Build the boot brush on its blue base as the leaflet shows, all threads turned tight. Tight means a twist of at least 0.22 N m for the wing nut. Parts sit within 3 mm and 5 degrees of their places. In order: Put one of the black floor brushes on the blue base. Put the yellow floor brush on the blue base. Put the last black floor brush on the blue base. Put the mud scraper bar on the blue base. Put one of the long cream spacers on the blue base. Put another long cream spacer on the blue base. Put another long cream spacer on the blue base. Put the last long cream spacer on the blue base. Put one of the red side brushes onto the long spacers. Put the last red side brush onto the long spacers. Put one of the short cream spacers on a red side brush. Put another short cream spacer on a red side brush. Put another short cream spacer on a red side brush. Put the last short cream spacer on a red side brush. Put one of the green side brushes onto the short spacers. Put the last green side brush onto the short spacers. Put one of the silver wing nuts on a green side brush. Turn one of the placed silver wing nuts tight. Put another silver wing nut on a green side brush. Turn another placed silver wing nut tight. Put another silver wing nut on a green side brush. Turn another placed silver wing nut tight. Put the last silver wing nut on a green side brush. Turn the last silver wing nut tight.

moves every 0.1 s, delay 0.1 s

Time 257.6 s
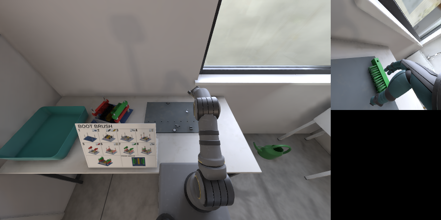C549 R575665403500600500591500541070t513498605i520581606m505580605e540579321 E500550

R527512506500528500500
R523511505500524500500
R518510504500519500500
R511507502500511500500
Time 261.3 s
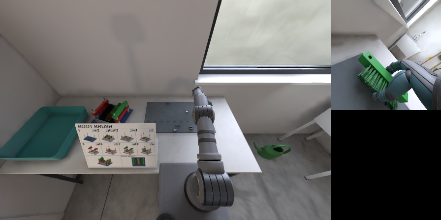C549 R582672406501600501599499514053t513506605i520571605m506571605e543596327 E500550

R464471498499468500500
R464471498499467500500
R464471498500467501500
R465472498500468501500
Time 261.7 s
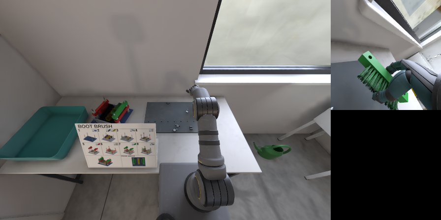C549 R569661405501600500586499551053t513506605i520571605m506571605e539578320 E500550

R465472498500468500500
R465472499500468500500
R465471499500467500500
R466471499500468501500
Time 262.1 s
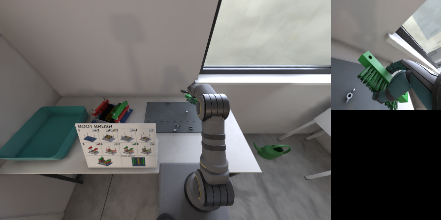C549 R556651405500600501557499582053t513506605i520571605m506571605e540567312 E500550

R468474498500470501500
R473477499500475500500
R483485500500484500500
R493493500
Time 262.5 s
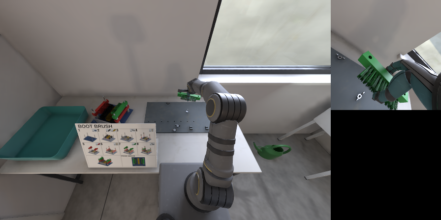C549 R543641404500600501522499598053t513506605i520571605m506571605e546562306 E500550

hold
hold
hold
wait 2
R500500500
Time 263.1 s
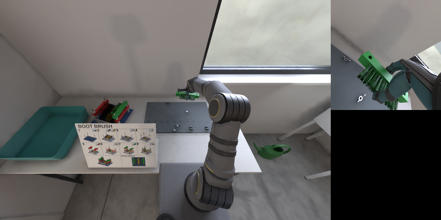C549 R542639404500600501516499599053t513506605i520571605m506571605e547562306 E500550

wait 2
R501500500 B500502500
B500508500
B500516500
B500525500
